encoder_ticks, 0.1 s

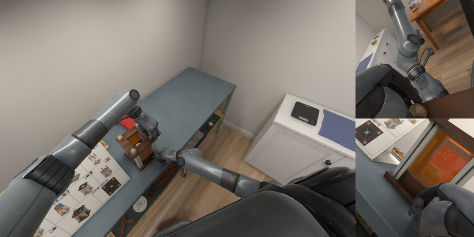R joints 3 25 -39 84 59 -19 -43, 486 -73 5, 22 25 -94, 63 69 34, 0, tips 35 77 94, 30 110 121, 6 40 65, -13 37 60. L joints 56 14 -50 60 89 -85 -89, 545 -41 199, 3 -4 -100, 67 74 -1, 16, tips 17 -30 123, 25 -63 124, 6 -62 124, -14 -42 56. Torso joints 898. Base. Camera 120 -27 800, 61 -23 -76, -35 -94 0
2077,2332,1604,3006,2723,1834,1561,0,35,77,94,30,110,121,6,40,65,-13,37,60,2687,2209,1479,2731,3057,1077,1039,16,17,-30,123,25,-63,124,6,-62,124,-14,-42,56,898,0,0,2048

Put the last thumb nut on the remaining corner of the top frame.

2078,2319,1609,2991,2690,1819,1578,0,35,77,94,30,99,124,6,40,65,-13,37,60,2762,2132,1453,2574,3074,987,845,2,19,-48,118,24,-55,122,6,-54,120,-13,-42,57,898,0,0,2048
